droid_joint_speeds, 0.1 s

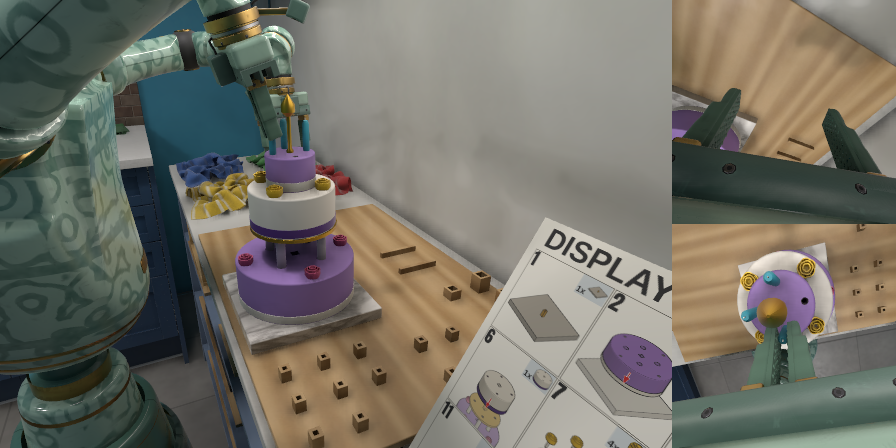R joints 131 36 -93 129 -106 102 -125, 363 -108 306, 28 3 -96, 10 -100 -1, 9. L joints 106 52 -95 113 -110 96 -38, 451 194 193, 5 -18 -98, 94 34 -1, 80. Torso joints 341. Base. Camera 256 -721 431, 29 87 -40, 95 -32 -1

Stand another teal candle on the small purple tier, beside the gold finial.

[0.00, 0.00, 0.01, 0.02, 0.00, 0.00, 0.01, 0.80, 0.00, 0.00, 0.00, 0.01, 0.00, 0.00, 0.01, 0.27, 0.000, 0.000, 0.000, 0.00]
